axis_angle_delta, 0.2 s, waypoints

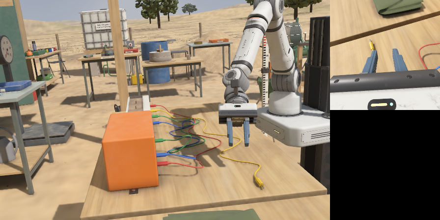R 539 501 93, 31 72 -61, 92 -38 2, 33. Camera 898 1251 431, -19 -94 -27, -97 22 -8

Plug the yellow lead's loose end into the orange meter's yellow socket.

position: -2.7 2.4 -2.8; rotation: 0.27 0.05 0.96 15.4
